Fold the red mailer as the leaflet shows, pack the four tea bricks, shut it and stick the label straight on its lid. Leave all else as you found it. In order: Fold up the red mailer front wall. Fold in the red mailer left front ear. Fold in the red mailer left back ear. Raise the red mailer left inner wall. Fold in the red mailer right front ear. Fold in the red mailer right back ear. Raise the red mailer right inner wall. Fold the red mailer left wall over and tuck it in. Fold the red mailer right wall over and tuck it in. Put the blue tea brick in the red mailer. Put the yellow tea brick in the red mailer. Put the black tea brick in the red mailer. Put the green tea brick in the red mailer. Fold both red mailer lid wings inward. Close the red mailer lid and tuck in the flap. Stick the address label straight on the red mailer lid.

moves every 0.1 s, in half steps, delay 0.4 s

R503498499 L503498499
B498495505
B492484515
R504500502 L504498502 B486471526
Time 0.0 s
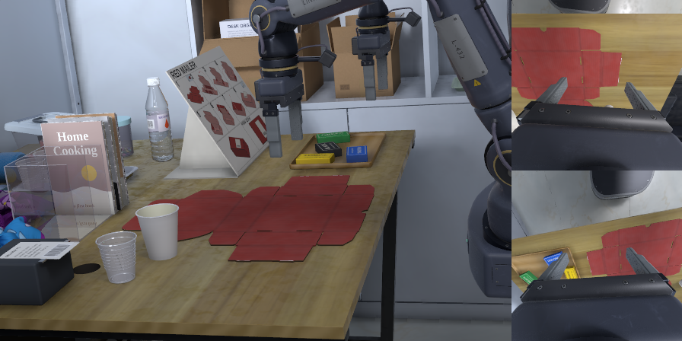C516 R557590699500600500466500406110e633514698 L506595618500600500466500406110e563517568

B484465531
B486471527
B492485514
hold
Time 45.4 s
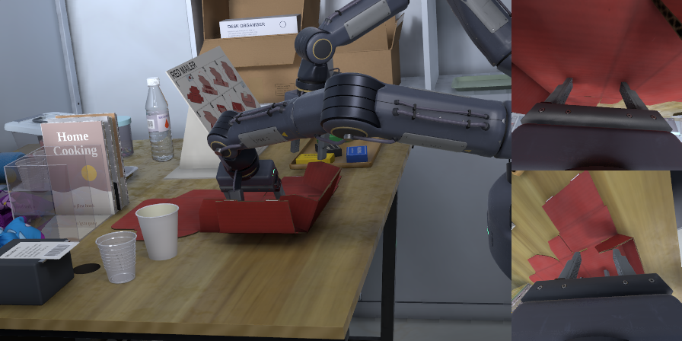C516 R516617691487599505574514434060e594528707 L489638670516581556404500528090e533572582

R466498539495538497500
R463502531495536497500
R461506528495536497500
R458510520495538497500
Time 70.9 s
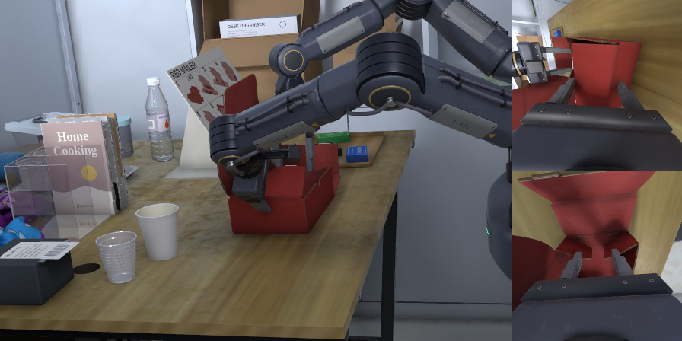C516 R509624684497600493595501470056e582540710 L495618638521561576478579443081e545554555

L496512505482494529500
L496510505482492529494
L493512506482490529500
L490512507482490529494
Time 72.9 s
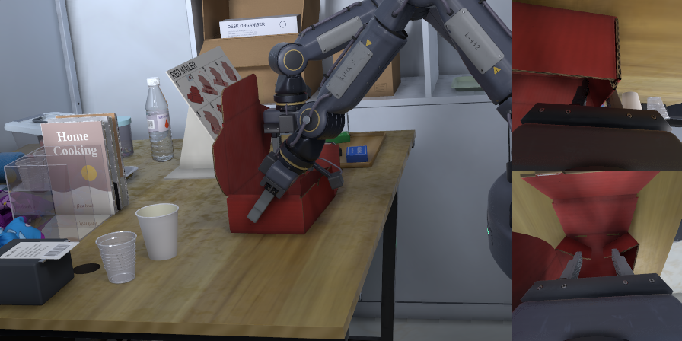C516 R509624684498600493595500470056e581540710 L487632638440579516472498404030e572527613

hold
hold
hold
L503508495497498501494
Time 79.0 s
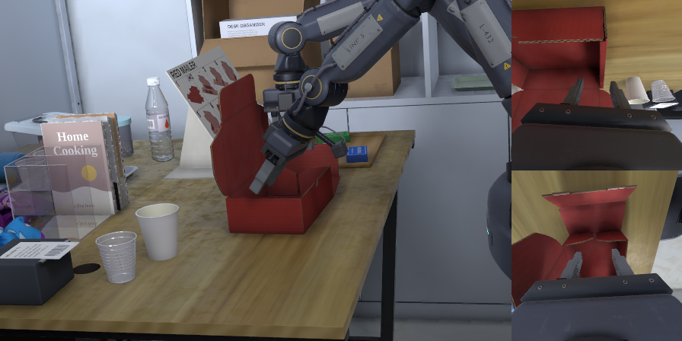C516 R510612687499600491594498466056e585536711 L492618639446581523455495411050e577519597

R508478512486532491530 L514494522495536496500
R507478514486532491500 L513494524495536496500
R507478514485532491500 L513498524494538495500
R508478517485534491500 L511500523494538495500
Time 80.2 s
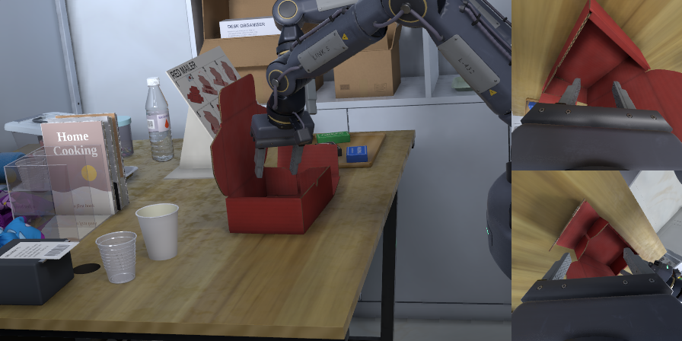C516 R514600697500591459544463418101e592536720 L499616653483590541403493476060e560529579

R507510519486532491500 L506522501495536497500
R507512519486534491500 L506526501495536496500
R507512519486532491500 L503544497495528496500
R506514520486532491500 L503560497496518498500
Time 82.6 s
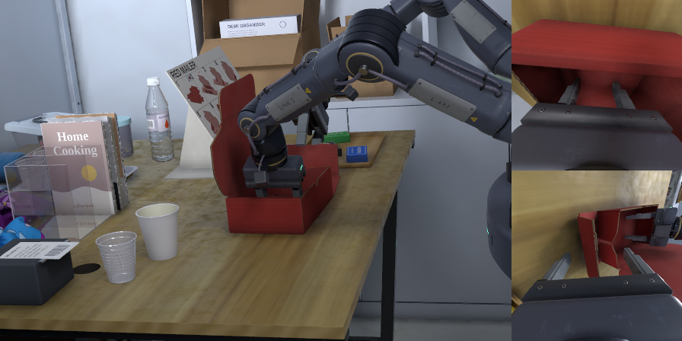C516 R516625704478573435476432431104e598542733 L502639656511594533405500532060e543549585

R491464472
R491456472497502503500
R490458469489500504500
R490464469484500506500
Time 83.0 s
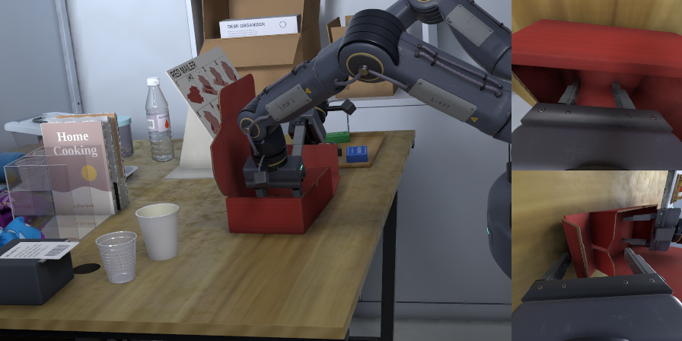C516 R513628696477571433477429433104e594546732 L502639656511594533405500532060e543549585

R491466467479500508500
R491470467476500509500
R491476472477500507494
R494488484485500504500
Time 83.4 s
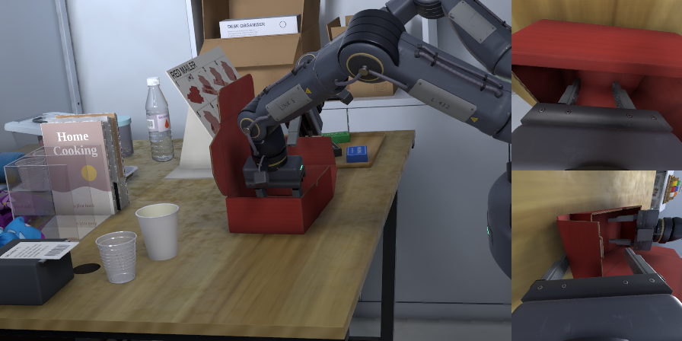C516 R511619690476567430478426437104e594543730 L502639656511594533405500532060e543549585

R500502496
R504508502
R503508503500500500494
R503508503502500501500
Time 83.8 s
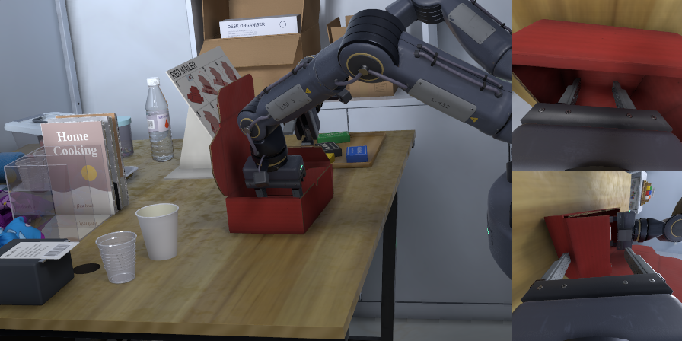C516 R509614684473554420482416449104e595546733 L502639656511594533405500532060e543549585

R503510503504500500494
R503510503509500500500
R502510501513500501494
R499510497521502507500
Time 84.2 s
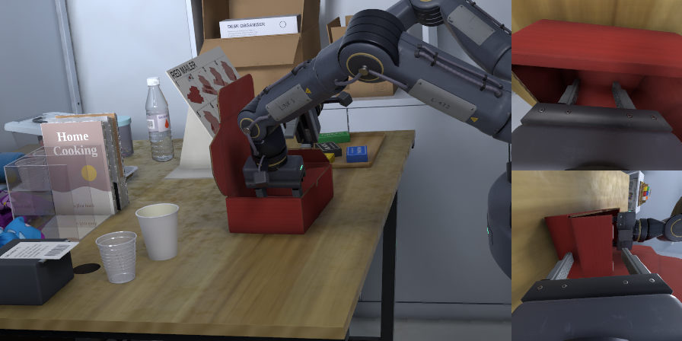C516 R509616685473553420483415450092e594547734 L502639656511594533405500532060e543549585

R497510497528502511494
R497510497532502512500
R495508497533504513494
R494510499533506513500
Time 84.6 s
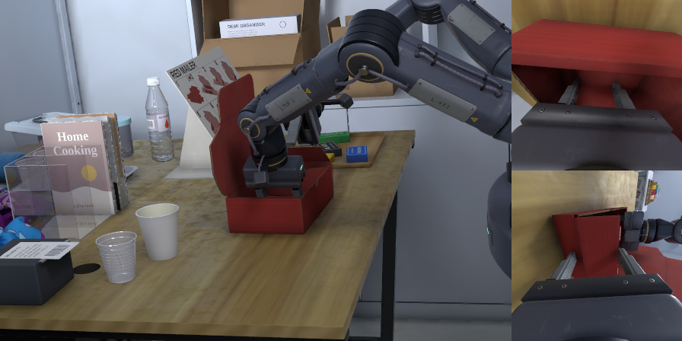C516 R510618685472559424483419443080e594546733 L502639656511594533405500532060e543549585

R493510497533506513494
R494512499532508512500
R493510501532508512494
R490512502532510512500
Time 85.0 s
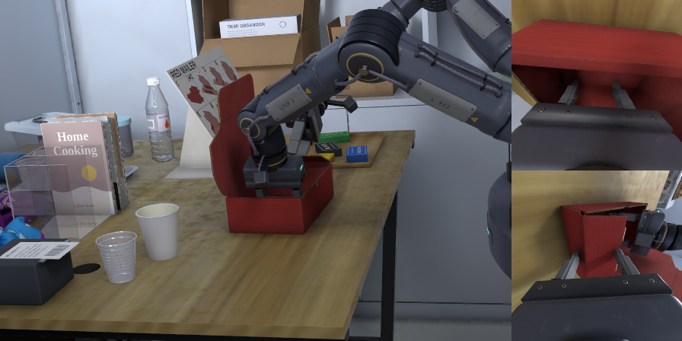C516 R509620685464572441489434426069e596539728 L502639656511594533405500532060e543549585

R488512501530510512495
R488514501530512512500
R488516503531512514494
R489518506529512513500
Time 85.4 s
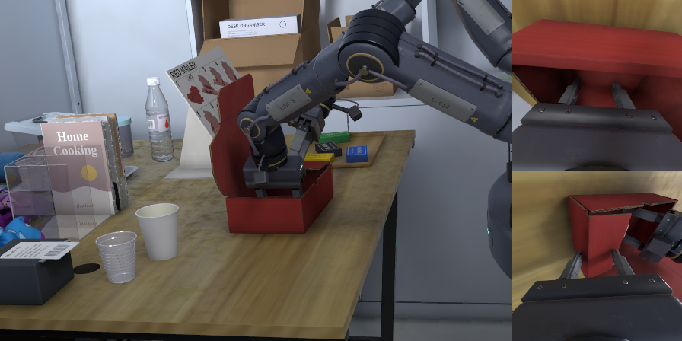C516 R507623685454580462490452413057e597532719 L502639656511594533405500532060e543549585

R490520507527514513494
R494520508524514511500
R496518509521512507494
R499520513520514500500
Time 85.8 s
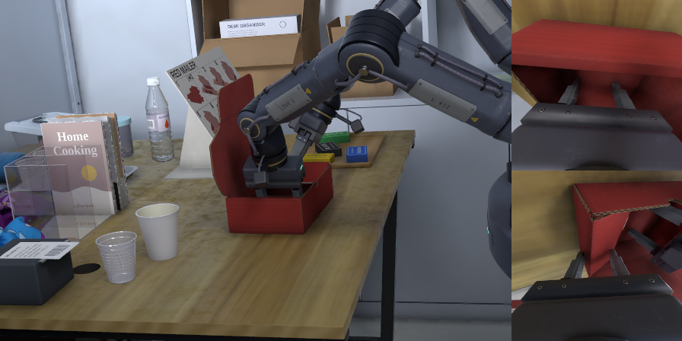C516 R504626686443581484486472405047e595526706 L501639656511594533405500532060e542549585

R500518513518514495494
R504514515518514495500
R505512518519516493500
R506516520519518491500
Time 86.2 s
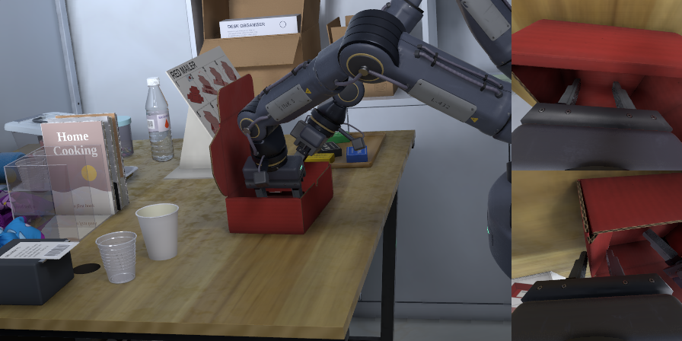C516 R503630688437578504478487403035e591524685 L501639656511594533405500532060e542549585

R506518520522520490500
R504520515517514492500
R505520509
R505516509503502499494
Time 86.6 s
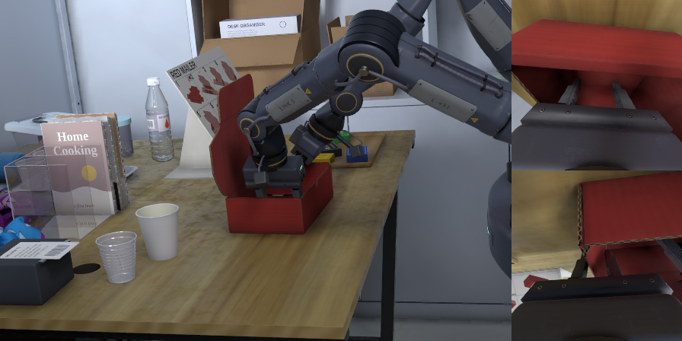C516 R503632690441579520468500405030e588527666 L501639656511593534405500532060e542549585

hold
hold
hold
R507510508501502498494
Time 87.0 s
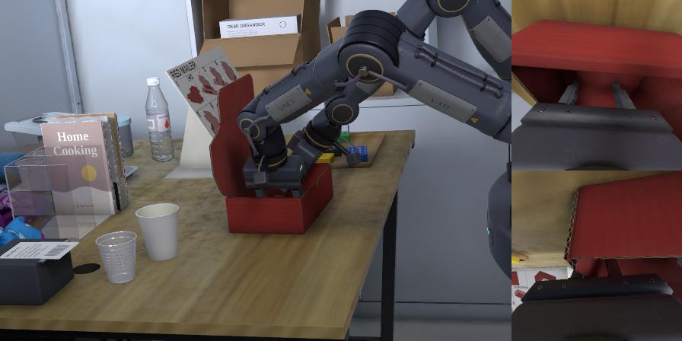C516 R503634691445578531461509408030e587534651 L501639656511593534405500532060e542549585

hold
R507510510501500498494
hold
R506510507503502499494
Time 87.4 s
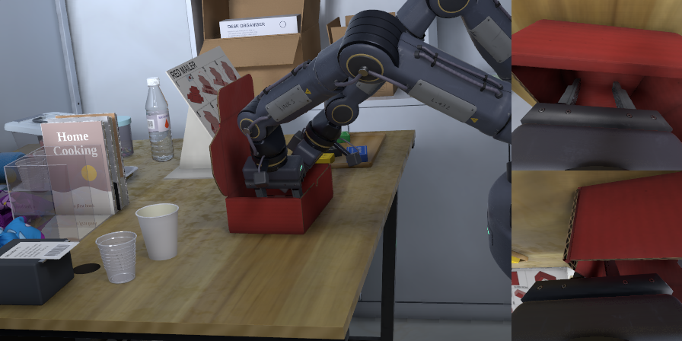C516 R503634691445578531461509408022e587534651 L501639656511593534405500532060e542549585

hold
R506510507503502499494
hold
hold
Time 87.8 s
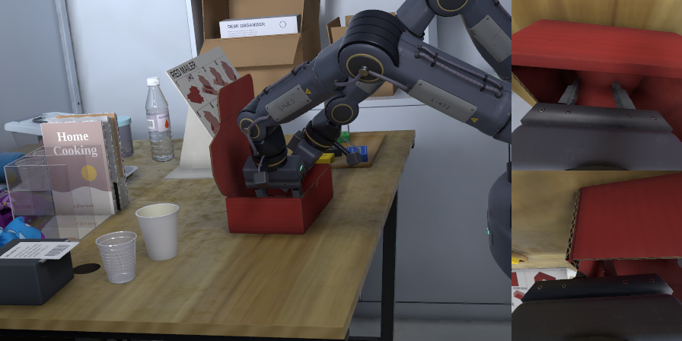C516 R503635691446578530462508408018e586534652 L501639656511593534405500532060e542549585

hold
R504516506
R504522506504504500508
R505530504
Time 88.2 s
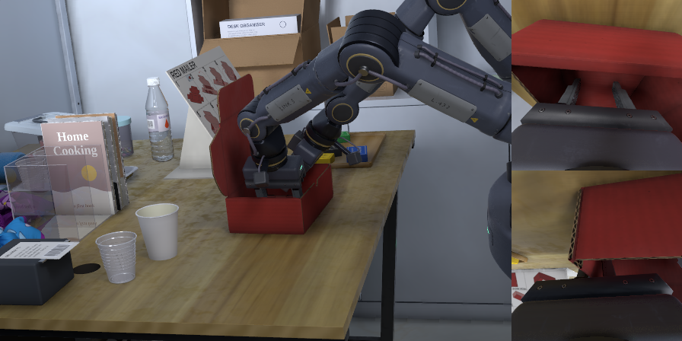C516 R503635691445579529462508408016e586533653 L501639656511594534405500532060e542549585

R505536504
R505536504
hold
R503532503504502502508
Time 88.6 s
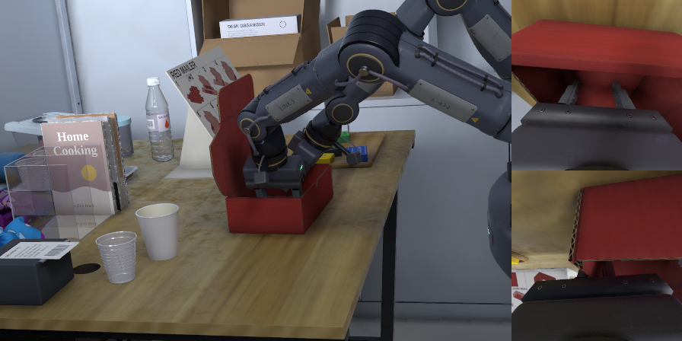C516 R503635692445578530462508408016e586533653 L501639656511594534405500532060e542549585

hold
hold
hold
hold
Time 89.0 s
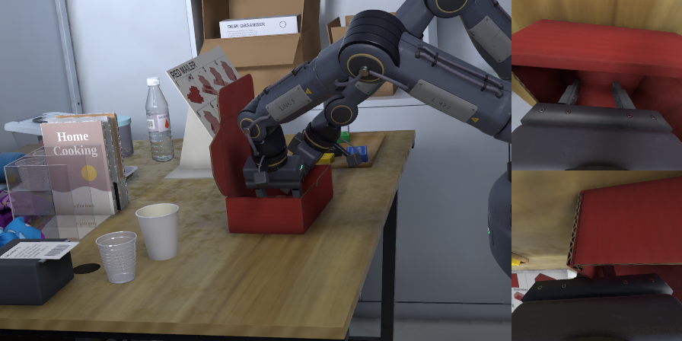C516 R503636692447579530461509408018e586534653 L501639656511594534405500532060e542549585

R503528503503500503510
R503528503503500503509
hold
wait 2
R501526503501500507500
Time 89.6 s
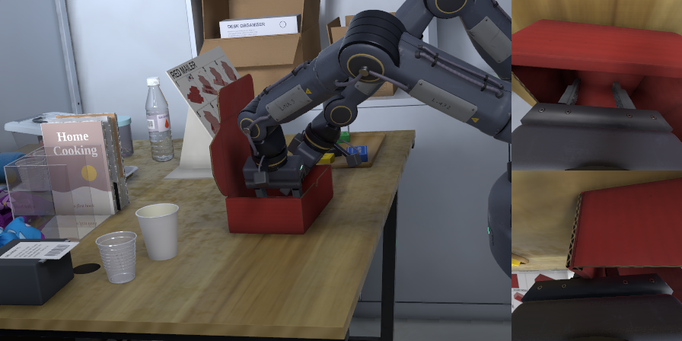C516 R504636692448580530461509408027e585534653 L501639656511594534405500532060e542549585

hold
hold
R501512503499496506508
R500488500494492508500
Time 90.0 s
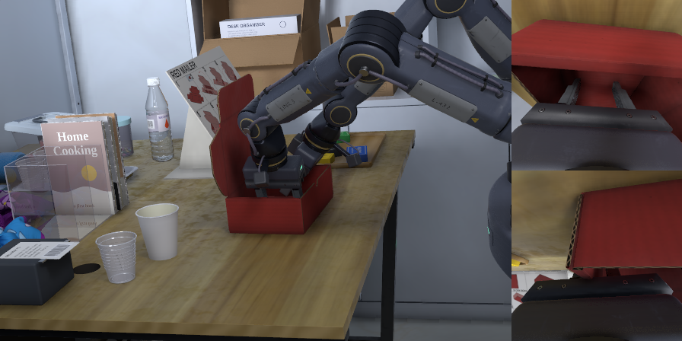C516 R504636692448580530462509408026e585535653 L501639656511593534405500532060e542549585

R503462499491492509524
R508440497
R515434496
R514434493
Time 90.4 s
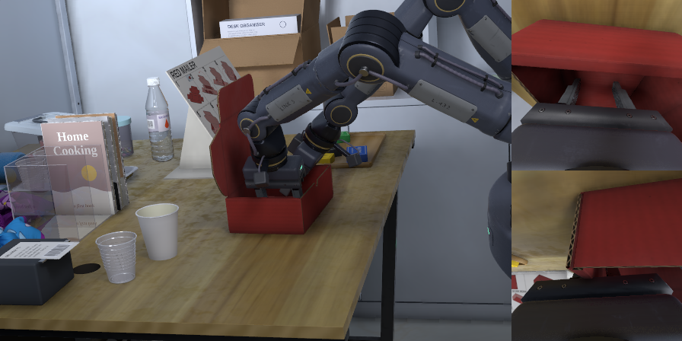C516 R503636691447580528463508408026e585534655 L501639656511593534405500532060e542549585

R511450496
R505476498
R502496501
hold
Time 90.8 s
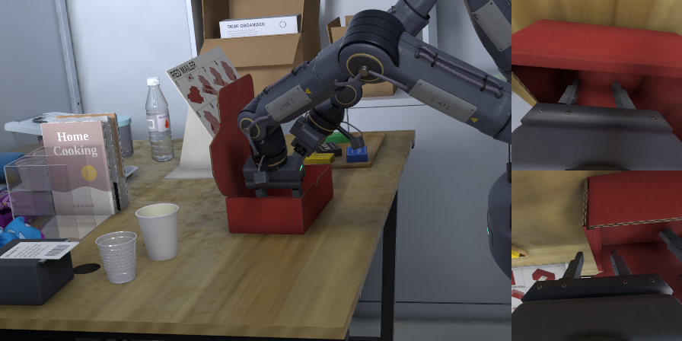C516 R505626691443579523466503406050e593526661 L501639656511594534405500532060e543549585

hold
hold
hold
R502502501
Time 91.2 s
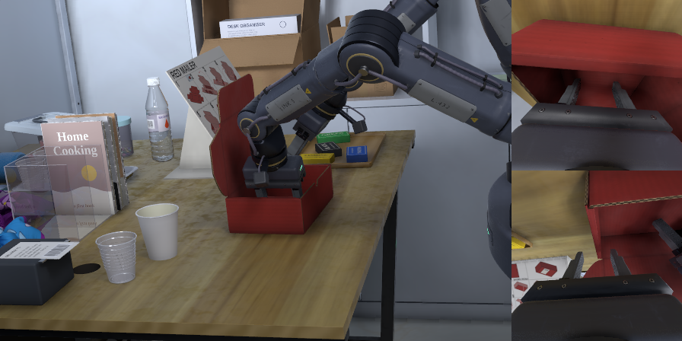C516 R506619690443579523466503406050e598522661 L501639656511594534405500532060e543549585

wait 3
R527488537500500500520 L502490492
R553478575 L500466487
R564472589 L499446488
R560476581498504499500 L499440488499502502494
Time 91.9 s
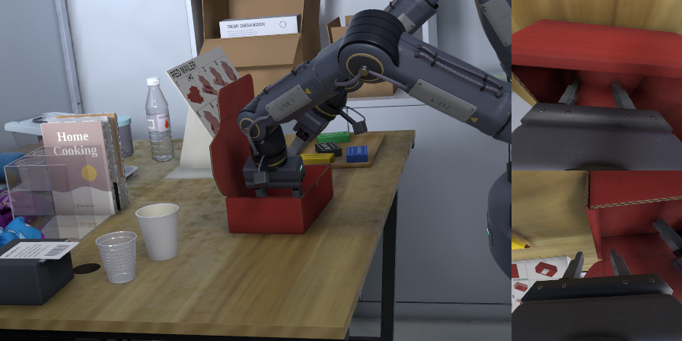C516 R506619691443579523466503406050e598523661 L501639656511594534405500532060e543549585

R549486565494516495500 L497422488
R536496550486528491500 L499406484500498500500
R531500543485534491500 L498420471499490497500
R531502543485534491500 L494444460500480496494
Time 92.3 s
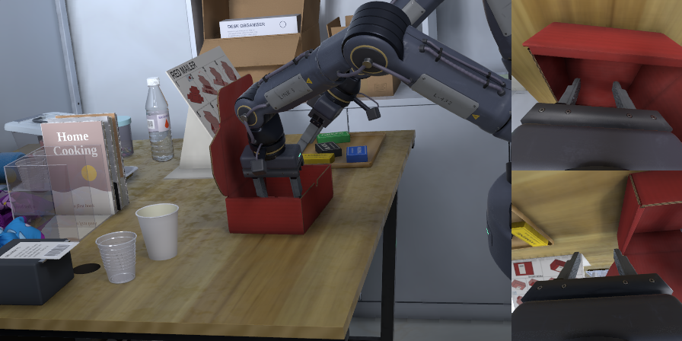C516 R515616703443579523466503406063e604517672 L501632654511594533405500532060e545546583

R530504540485534491500 L493466457500470496500
R529508542485534491500 L494478460500464496494
R529512542485534491500 L495482463500464496500
R529510542484534492500 L495482463500462496494
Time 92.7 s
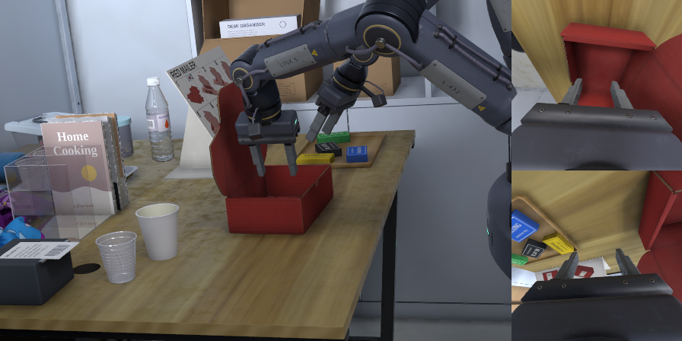C516 R525614717453584526447496415070e608515678 L500614649510594533404501528049e550539579

R527510541484534492500 L496482461500462496500
R527510541485534491500 L496482461501464494494
R528512539483534490500 L492482461501462494500
R528512539483532490500 L494482462498462495494
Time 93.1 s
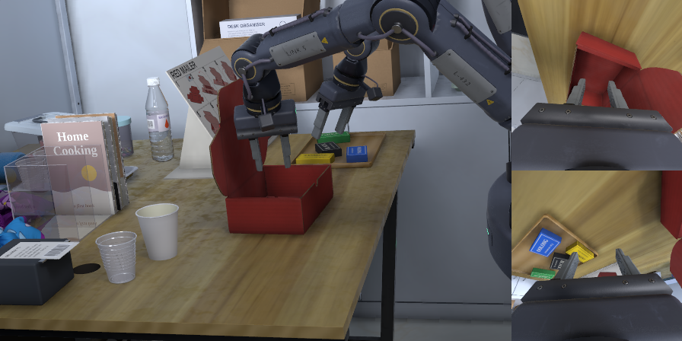C516 R530616726466590526427491432070e606516679 L498609640504594535400504502037e555534574

R528510539485532491500 L495480463498464495500
R528510539485534491500 L494478464500464496494
R528510539485534491500 L494478464500462496500
R528510539485532491500 L494474464500462496494
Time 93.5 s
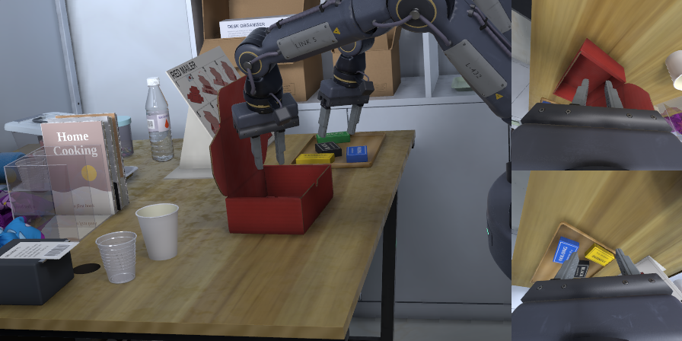C516 R536619735478595521412490455070e602518683 L497605631498593536404508473025e561529570

R526510539484532492500 L494472466500464496500
R527510537484532492500 L493474468500464496496
R527510537485534491500 L492472470500464496500
R523508535486530491500 L492470470498464495497
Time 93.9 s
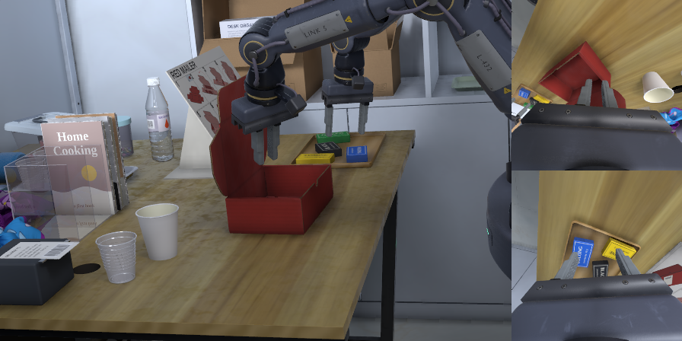C516 R542621744490599513402493480070e596521688 L495600623492594534416512447013e566526568

R515506520492518494500 L492468470498464495500
L494470471500462496500
R503498499 L494470471501462494500
L493470472500466496500
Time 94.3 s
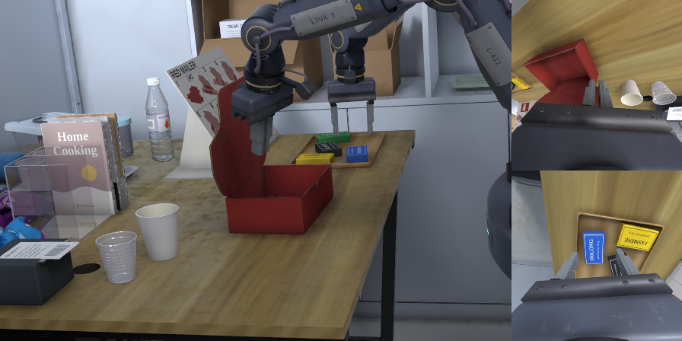C516 R547623752499600503400498505070e591526695 L493594616486594530435514426000e571523567

L495482482499480497500
L499492493
hold
L503500499500500500500
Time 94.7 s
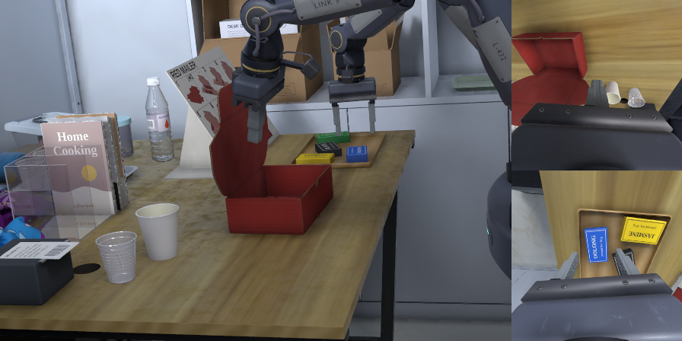C516 R549624754500600500401500510070e589528698 L491588610482595526459517410000e574521567

R500504500
R502532501
R502558501
R502558501499502502500
R502540501
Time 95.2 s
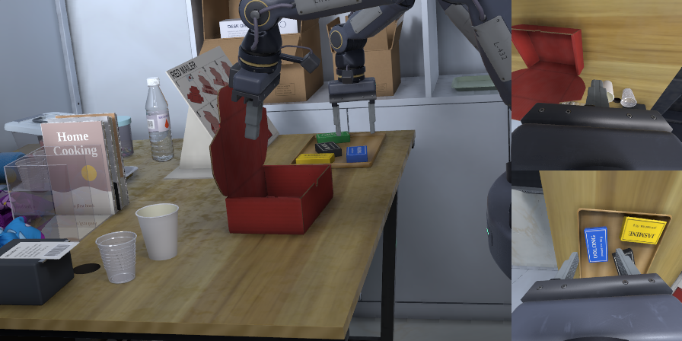C516 R549624754500600500401500510070e589528698 L491586609482595524464517408000e575520567

R502520501
hold
hold
R503498499500500500460
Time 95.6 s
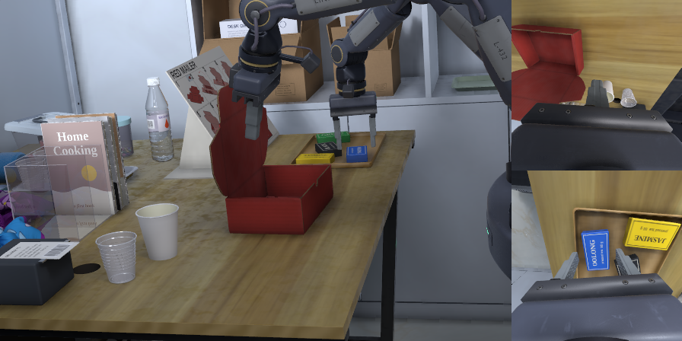C516 R548632754501600500401501510070e585532700 L491586609482595524464517408000e575520567

R503498499500500500460
R501498498500500500460
hold
R502498501500500500460
R502498501500500500460
R503498499500500500490
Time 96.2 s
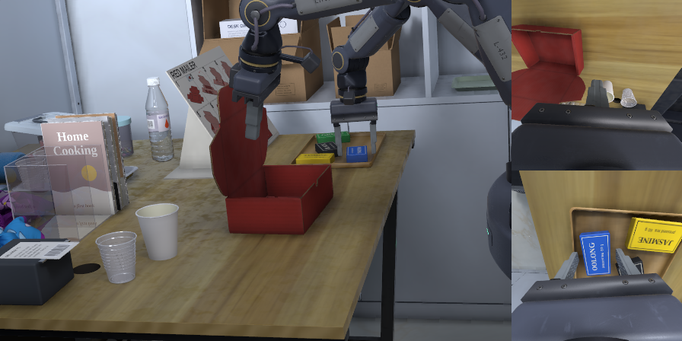C516 R549636754500600500401500511070e585533701 L491586609482595524464517408000e575520567

R501498498500500500490
R501498498500500500490
hold
hold
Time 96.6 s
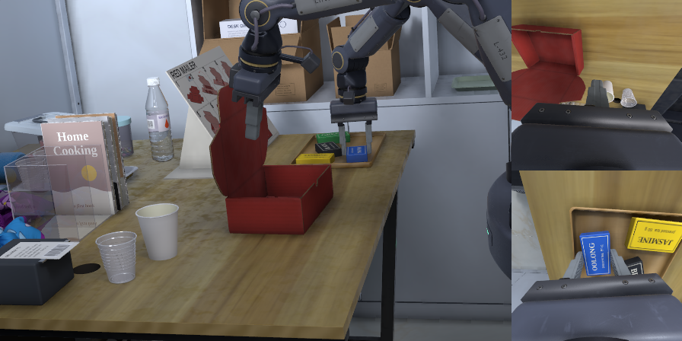C516 R549636754500600500401500511049e585533701 L491586609482595524464517408000e575520567

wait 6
R501456498502494501500
R500420496502488501500
R495418487500478500500
R487442476498468499500
R479464464500462500500
R475478455500462500500
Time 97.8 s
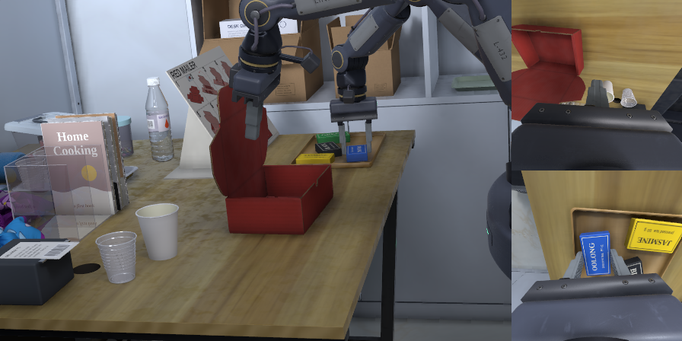C516 R548633754500600500400500509049e586531700 L491586609482595524464517408000e575520567

R473486450500462500500
R473490450500462500500
R471492449500462500500
R472492447500462500500e494500480
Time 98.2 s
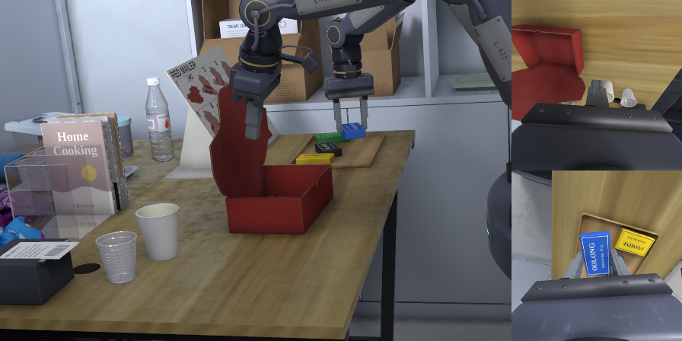C516 R546621750500600500400500491049e592525697 L491586609482595524464517408000e575520567

R472494447500462500500
R472492447499462502500
R473492450499462502500
R473492450500462500500
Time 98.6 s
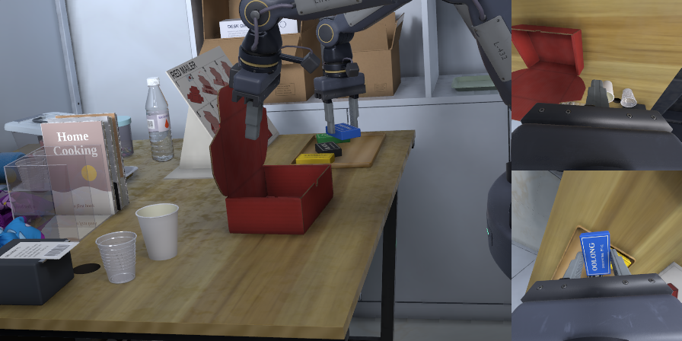C516 R539618738500600500409500459049e594524694 L491586609482595524464517408000e575520567

R473494450500462500500
R473494450500462500500
R473494448500462500500
R472494445500462500500
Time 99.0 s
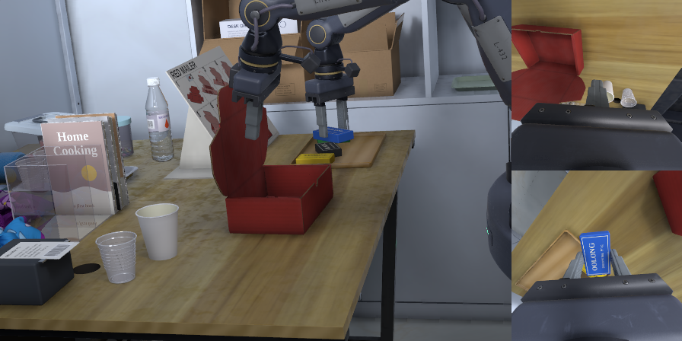C516 R533617727500600500424500435049e593523690 L491586609482595524464517408000e575520567

R473494448499464502500
R473496444499464502500
R467498428500476500500
R459498413e470520455
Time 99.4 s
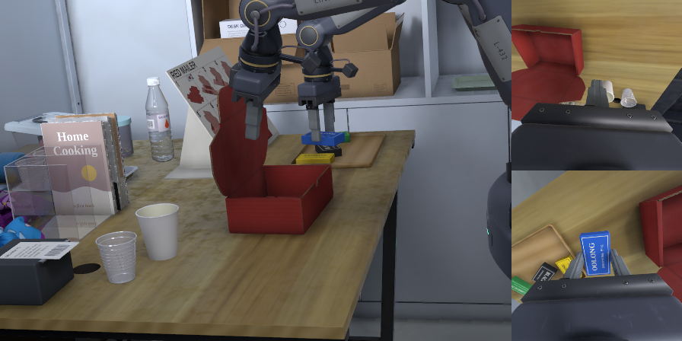C516 R526616716500600500446500416049e592524687 L491586609482595524464517408000e575520567

R454498404e469524448
R454500399e468528450
R454500399e467532452
R454498399
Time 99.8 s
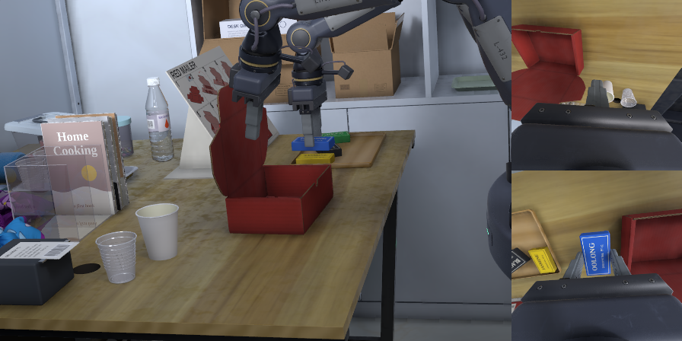C516 R520615702500600500468500405049e590525684 L491586609482595524464517408000e575520567

R453498401
R455502402
R459522408
R465544424
